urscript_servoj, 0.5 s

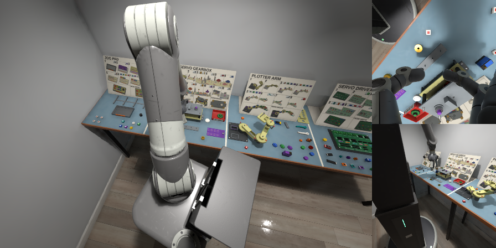R joints 53 27 -12 127 9 28 -52, 260 -387 122, 5 -4 -100, 83 -55 6, 33, tips 0 -29 158, 30 125 157, 0 27 161, -30 125 157. Torso joints 866. Base. Head -64 56. Camera -30 94 873, 25 -50 -83, -90 -44 0
servoj([0.9307, 0.4718, -0.2020, 2.2092, 0.1616, 0.4963, -0.9128])
rq_move(200)
set_thumb([0.000, -0.029, 0.158])
set_index([0.030, 0.125, 0.157])
set_middle([0.000, 0.027, 0.161])
set_ring([-0.030, 0.125, 0.157])
set_torso([0.866])
set_base([0.000, 0.000, 0.0000])
set_head([-1.1175, 0.9757])

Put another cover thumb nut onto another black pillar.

servoj([1.0763, 0.5774, -0.0561, 2.3119, 0.2352, 0.2572, -1.0776])
set_thumb([0.000, -0.030, 0.158])
set_middle([0.000, 0.027, 0.160])
set_ring([-0.030, 0.124, 0.157])
